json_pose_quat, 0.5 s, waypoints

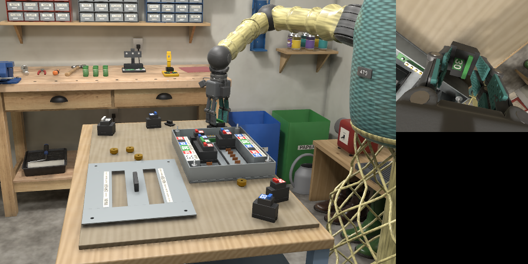R 490 -434 82, 0 0 -100, -94 -33 0, 48. Base. Camera 1054 1020 528, -30 -90 -31, -95 31 2
{"arm": {"position": [0.490, -0.434, 0.082], "rotation": [0.000, -0.816, 0.577, -0.001], "gripper": 0.048}, "base": [0.000, 0.000, 0.000]}

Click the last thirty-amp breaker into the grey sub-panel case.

{"arm": {"position": [0.490, -0.434, 0.073], "rotation": [0.001, -0.816, 0.578, -0.002]}}
